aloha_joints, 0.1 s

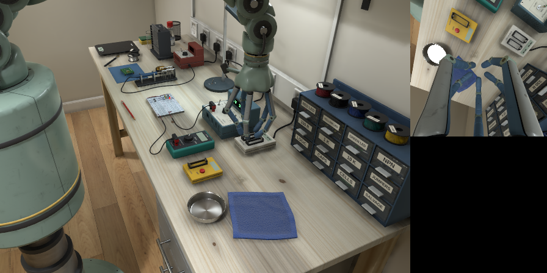R joints 29 25 21 7 -11 24 4, 333 -502 164, 0 0 -100, 33 -94 0, 30, tips 0 -21 191, 20 -7 191, 12 17 191, -12 17 191, -20 -7 191. Torso joints 237. Camera -424 -658 665, 77 29 -56, 35 -94 0
[0.512, 0.429, 0.365, 0.130, -0.195, 0.424, 0.064, 0.16, 0.000, -0.021, 0.191, 0.020, -0.007, 0.191, 0.012, 0.017, 0.191, -0.012, 0.017, 0.191, -0.020, -0.007, 0.191, 0.237]

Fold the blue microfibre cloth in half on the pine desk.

[0.501, 0.454, 0.390, 0.108, -0.149, 0.430, 0.158, 0.16, 0.000, -0.021, 0.191, 0.020, -0.006, 0.191, 0.013, 0.017, 0.191, -0.013, 0.017, 0.191, -0.021, -0.006, 0.191, 0.237]
